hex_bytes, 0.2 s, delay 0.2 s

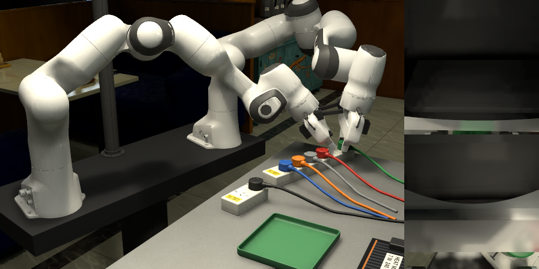R 374 537 1436, 65 76 -8, -14 2 -99, 80. L 403 536 1391, -21 98 3, 14 0 99, 48. Camera 588, -1 34 94, 100 2 0

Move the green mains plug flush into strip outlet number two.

7F080281381580A812000802800802800800800DB7
